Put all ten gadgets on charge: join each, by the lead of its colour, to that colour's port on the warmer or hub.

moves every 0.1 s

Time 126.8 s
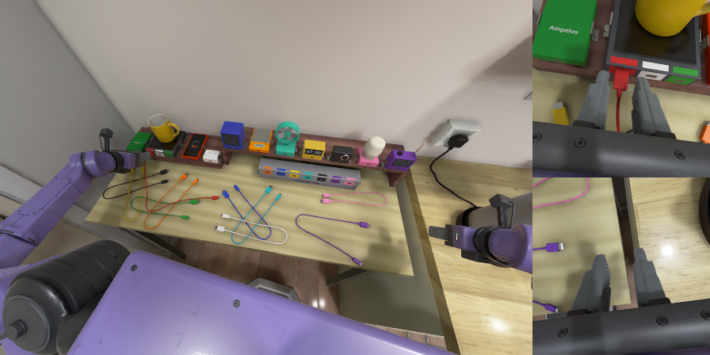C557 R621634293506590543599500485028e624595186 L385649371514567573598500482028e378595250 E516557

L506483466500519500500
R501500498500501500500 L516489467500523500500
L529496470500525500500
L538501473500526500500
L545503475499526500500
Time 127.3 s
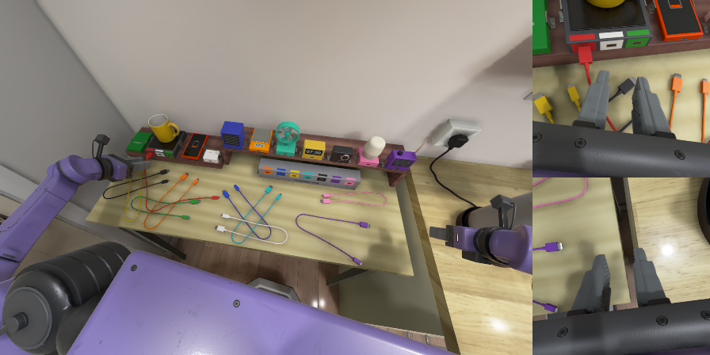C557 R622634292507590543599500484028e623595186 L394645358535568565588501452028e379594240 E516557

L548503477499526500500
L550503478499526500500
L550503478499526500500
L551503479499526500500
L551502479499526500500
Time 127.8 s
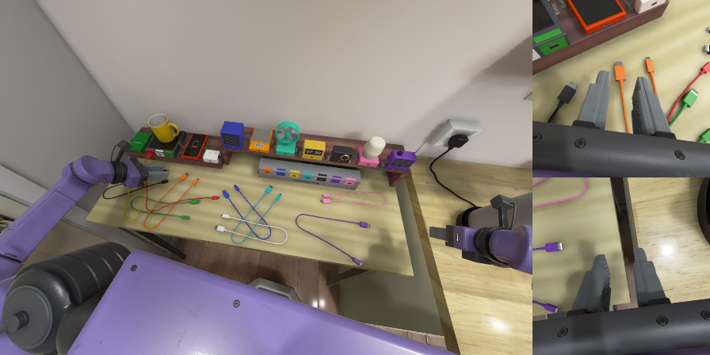C557 R622634292507590543599500484028e623595186 L414647349555569547565500424028e378593241 E516557

L550502480500526500500
L550503480500526500500
L549504480500526500500
L549506479499526500500
L548507479499526500500
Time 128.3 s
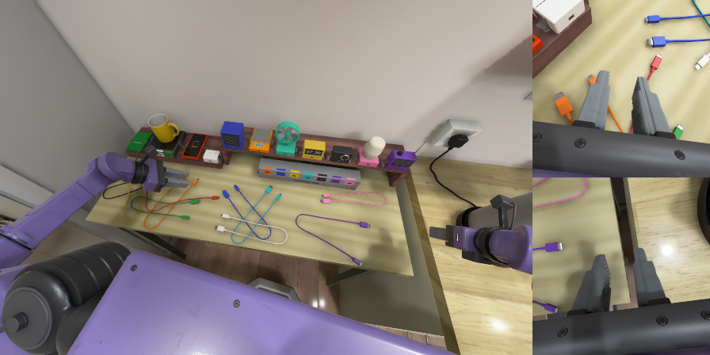C557 R622634292507590543599500484028e623595186 L435648341568569524533500406028e376591248 E516557

L546509479499525501500
L540510481500522501500
L532511484500519500520
L522512489500514500500
L512512494500509500500
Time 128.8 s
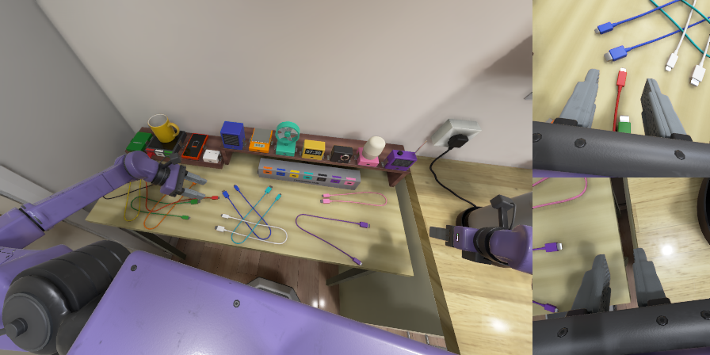C557 R622634292507590543599500484028e623595186 L449653335572570504505500400048e375586261 E516557

L505510497500505500500
L501507499
hold
hold
hold
L505504500500500500488
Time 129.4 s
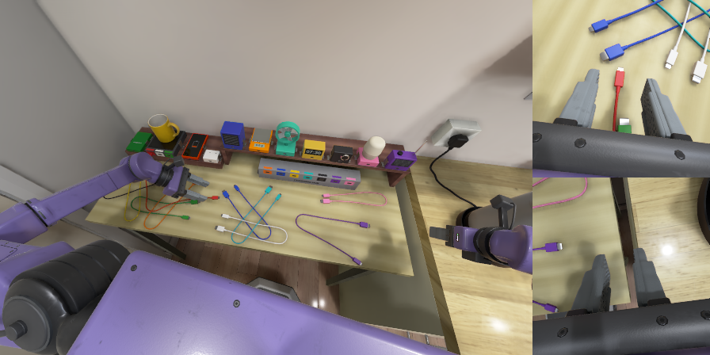C557 R622634292507590543599500484028e623595186 L450655334572570502502500400048e376585264 E516557

L510508500
L514513499
L515517499
L511518499
L506518500e503494516
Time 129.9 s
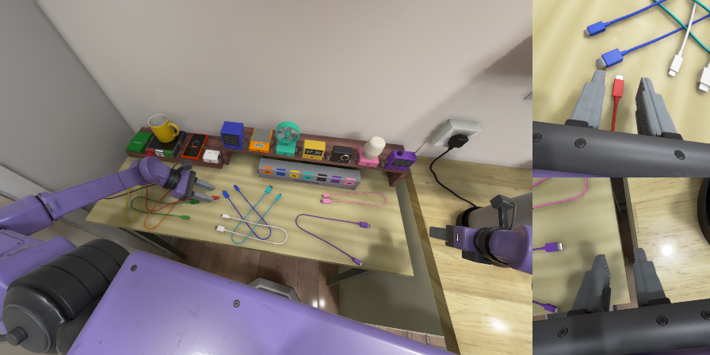C557 R622634292507590543599500484028e623595186 L455660334572570501502500400036e376583270 E516557

L501515500e503500510
L500511500e502502505
L499507500
L500504500
hold
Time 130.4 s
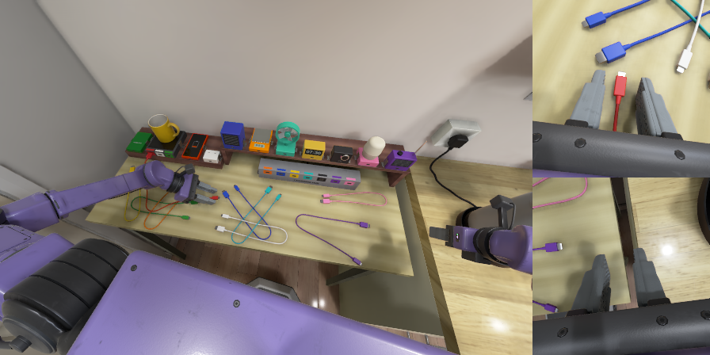C557 R622634292507590543599500484028e623595186 L455665334572569502502500400036e377584272 E516557

hold
hold
hold
L500501500500500500464
hold
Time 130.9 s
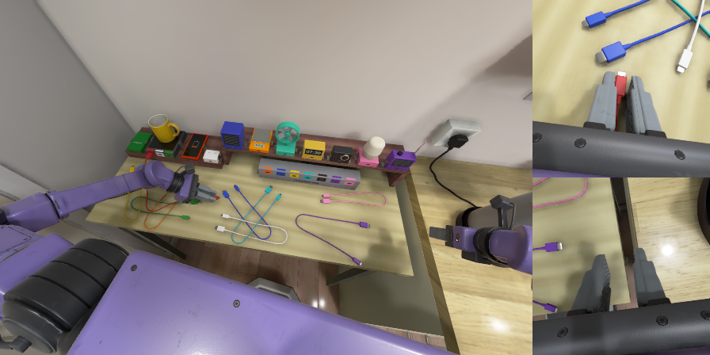C557 R622634292507590543599500484028e623595186 L455665334572569502502500400011e377584272 E516557

hold
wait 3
L500493500500499500500e498494498
L501484500500497500500e496491493
L501477500500491500500e495497481
L500475501500486500500
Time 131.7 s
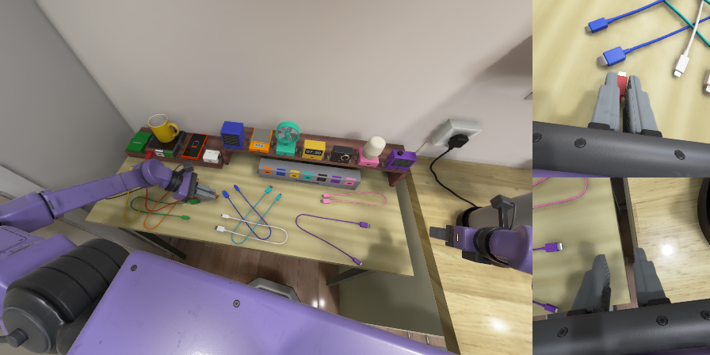C557 R622634292507590543599500484028e623595185 L455661334572570504506500400011e376582270 E516557

L495476504500480500500
L490478508500477500500
L485480511500476500500
L482481514500475500500
L480483515500475500500
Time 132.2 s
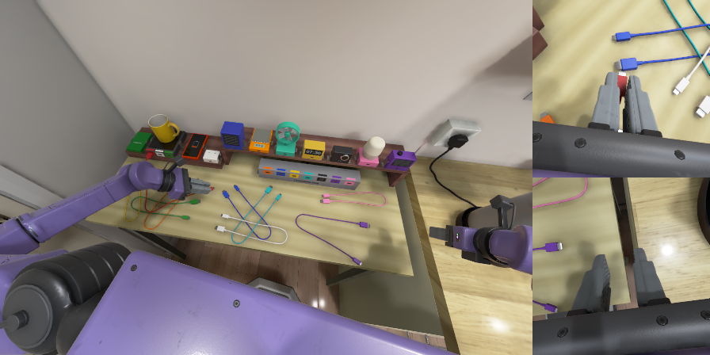C557 R622634292507590543599500484028e623595186 L451652337567570525535500407011e375586255 E516557

L479485515500475500500
L478489515500475500500
L477492516500475500500
L475495517500475500500
L474497517500475500500
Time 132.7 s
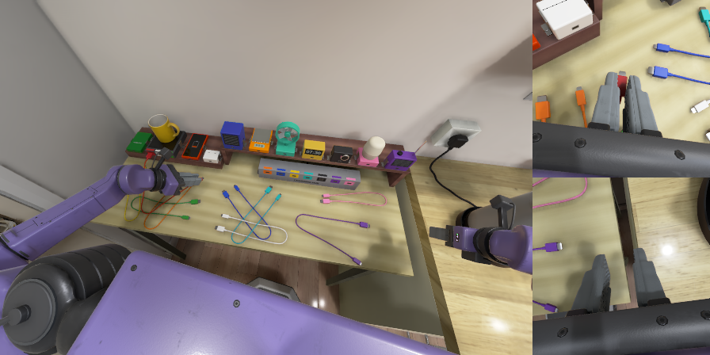C557 R622634292507590543599500484028e623595186 L442648344554570547566500425011e376588245 E516557

L474500516500475500500
L474501517500475500500
L475503517501475500500
L475504518500475500500
L476506519500474500500
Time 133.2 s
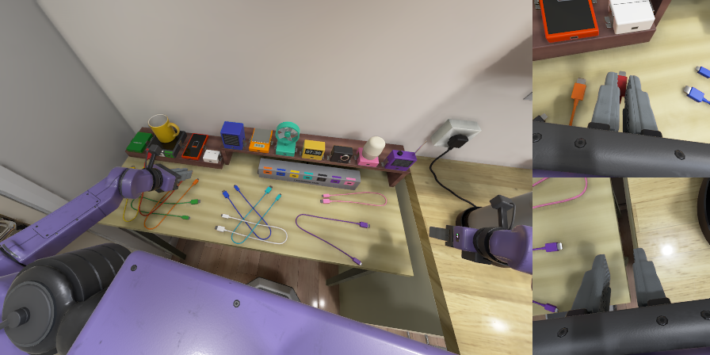C557 R622634292507590543599500484028e623595186 L431648351535570563588500452011e377592242 E516557

L477508520500475500500
L482510520500477500500e510527506
L487512519501481500500
L493512517501486500500
L497512514500491501500
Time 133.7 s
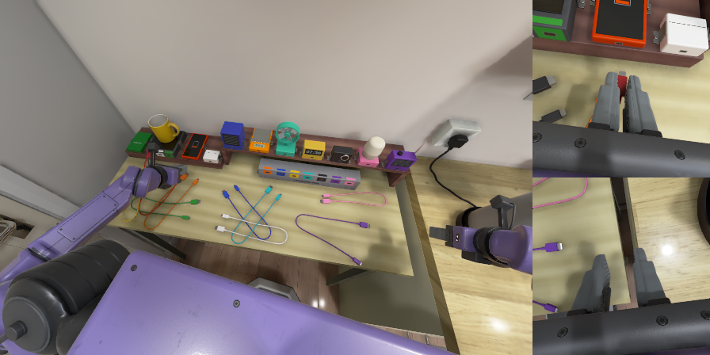C557 R622634292507590543599500484028e623595186 L424652358515569570598499480011e381601244 E516557

L500509509500495501500
L500507505
L500504502500499500500
L500501501
hold
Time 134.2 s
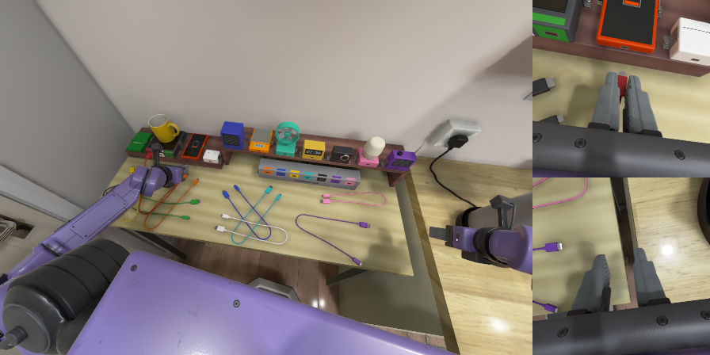C557 R622634292507590543599500484028e623595186 L424655361511570571599500485011e382604247 E516557

hold
L501500505
L501500510
L502500514
L502500515
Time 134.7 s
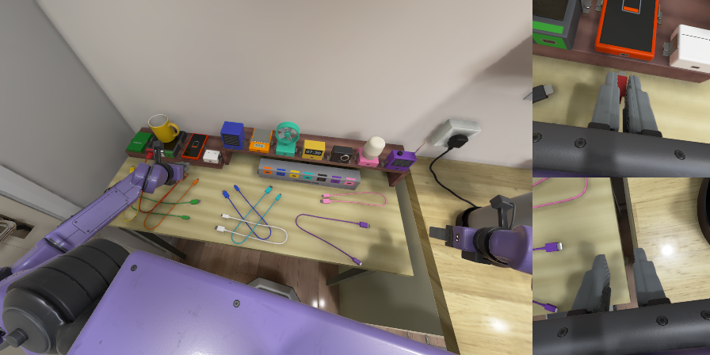C557 R622634292507590543599500484028e623595186 L425655364511570571599500485011e382604250 E516557

L502499514
L501500511
L501500509
L501499508
L501500507
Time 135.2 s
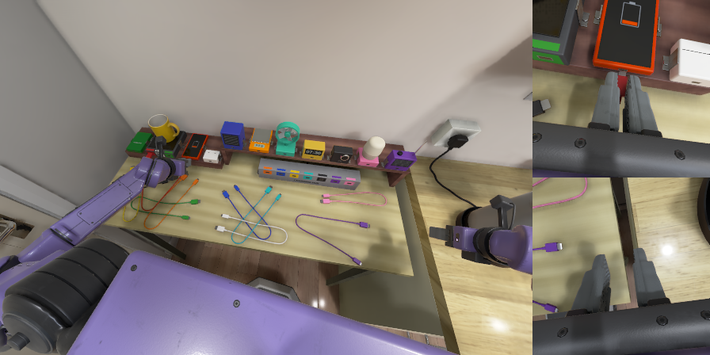C557 R622634292507590543599500484028e623595186 L425655368511570571599500485011e382603255 E516557

L501500507
L502500510501500500500
L502500514
L502500515504500499500
L501500514506500499500
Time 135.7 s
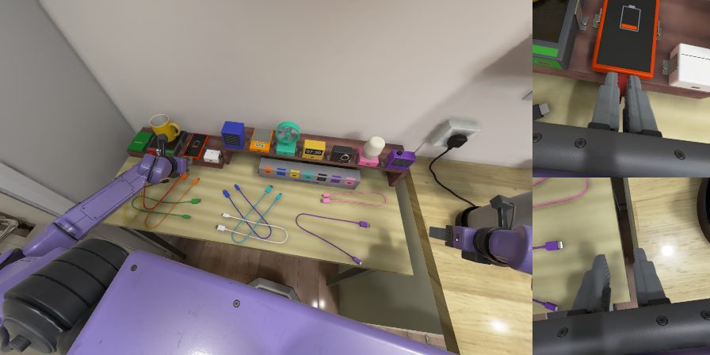C556 R622634293507590543599500484028e623595187 L426655371511570571599500485011e382603260 E516557

L501500512507500499500
hold
hold
hold
hold
L502500513501500500500
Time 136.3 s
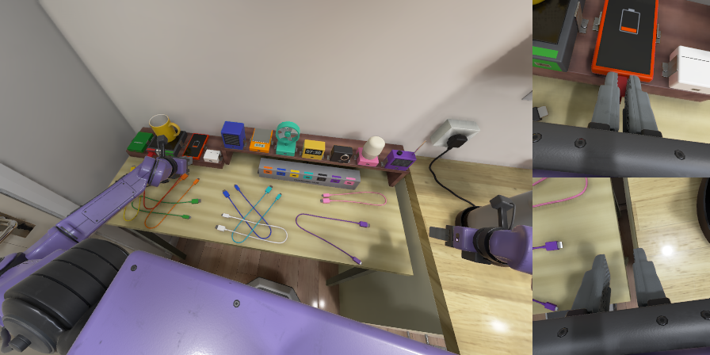C556 R622634293507590543599500484028e624595187 L426655371511568573599500485011e383605258 E516557

L502500514499500500500
L502500515501500500500
L502500515505501500500
R501502505 L502500515507501499500
hold
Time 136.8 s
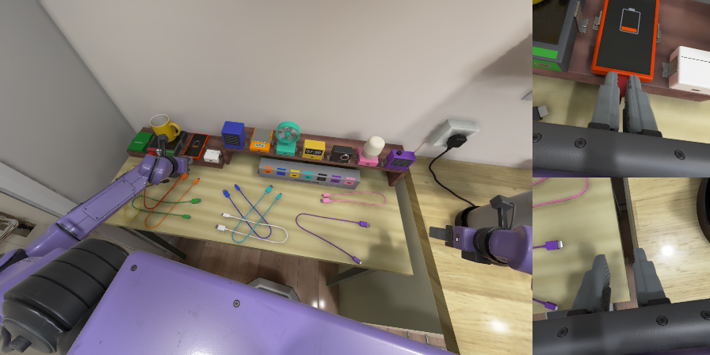C556 R622634293507590544599500484028e624595188 L426655372511568572599500485011e383604260 E516557

hold
L502500515504500500500
hold
hold
hold
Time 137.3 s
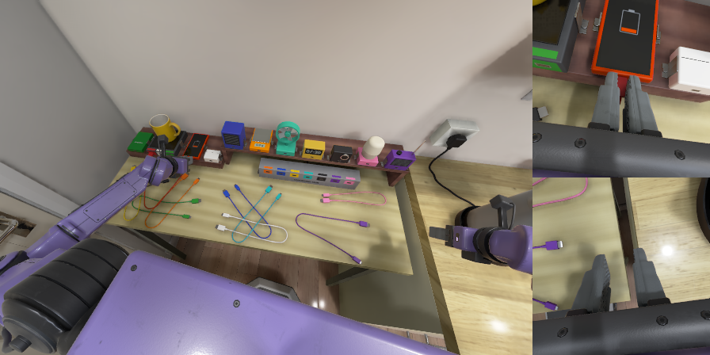C556 R622634293507590544599500484028e624595188 L426655372511568573599500485011e383605260 E516557

R499503505498503500500 L501500508500501500500
R496504504498507500500 L501500502498501500500
R491506504497512501500 L501500500497501500500
R488507501496516501500 L501500501499500500517
R484507499495520502500 L501500501
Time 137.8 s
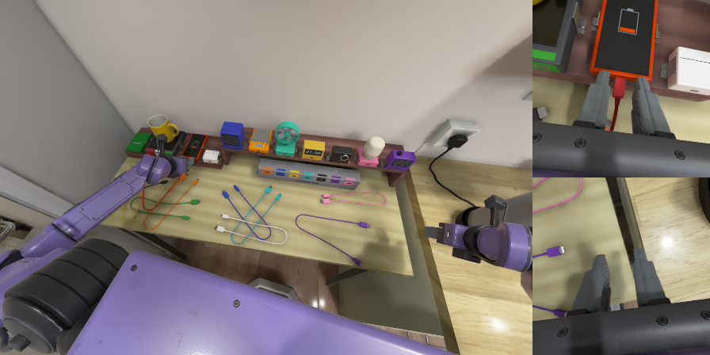C557 R619636292512591539596500471028e625593188 L426655370511570571599500485028e381603258 E516557

R482508498495522502500 L499499499500500500500
R479508498495524503500 L498492495
R479508498496524502500e518477528 L497486490
R479507498497525502500e518472531 L496480480
R480508497498525502500e518456537 L494476470
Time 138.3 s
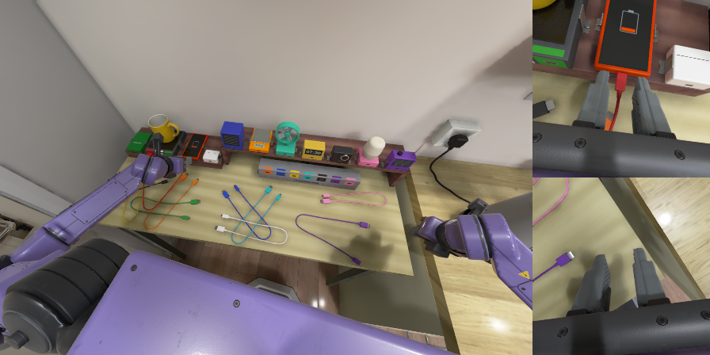C557 R610639292520594528581500441028e632585198 L425651366511570571599500485028e381601255 E516557

R481508495499526501500e518431545 L489474460497500500500
R481508494500526501500e511420553 L483472455494500501500
R480507494500526500500 L478470454491500502500
R478508494501526500500 L474469455489500502500
R477508495501526499500 L472467456487500502500
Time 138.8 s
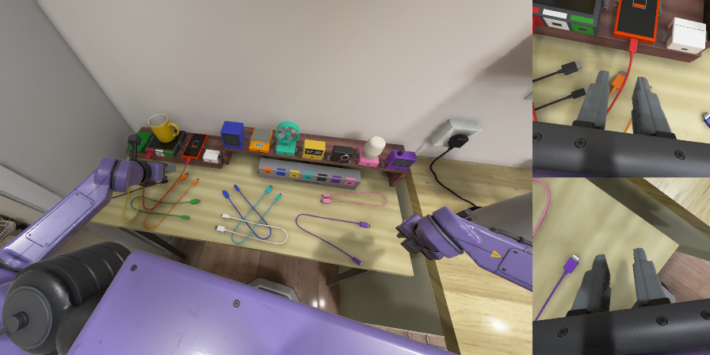C557 R602642289529594518554499416028e636558218 L417638349510576564599500485028e380596238 E516557

R477508496502526498500 L471466456486500502500
R477507496502525497500 L470466455486500503500
R476507496502525496500 L470467456486500503500
R476507496502525495500 L473471461488500502500
R476508496502525494500 L478475467489500501500
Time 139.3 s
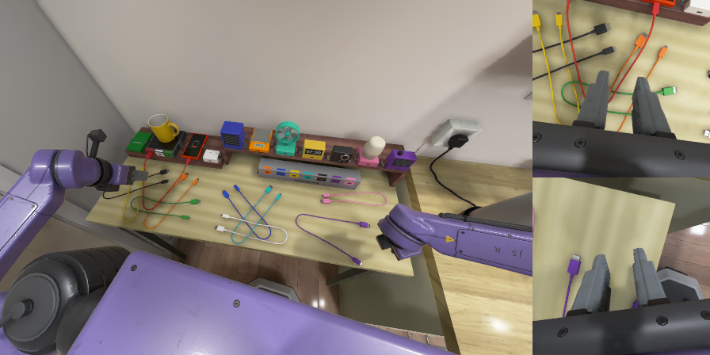C557 R593645287540591508521500402028e631551241 L405625332507587549599500485028e381588224 E516557

R477507496501525494500 L484482476492500501500
R478507496501524493500 L488487483494500501500
R478507496500524492500 L492492490
R478507496499523491500 L495495494
R477506496498523490500 L498498497499500500500
